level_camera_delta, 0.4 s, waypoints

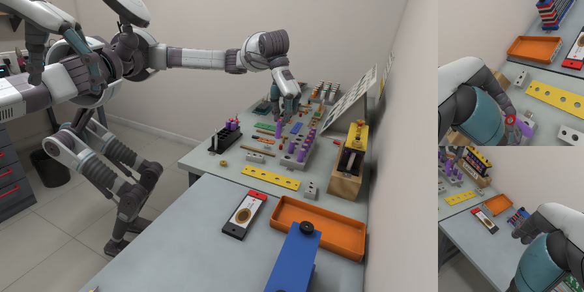R -300 136 498, 1 100 0, 98 -1 -19, 119, tips 21 -14 152, 30 130 154, 6 130 155. L 219 333 792, 0 100 2, -47 -2 88, 5, tips 22 -40 153, 24 -75 155, 9 -55 80. Base. Camera 1296, 1 49 87, 100 -2 0

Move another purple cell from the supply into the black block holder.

R500500500t500500500i500500500 L427496557506468502495t501487497i502512496m500499499 B500500500
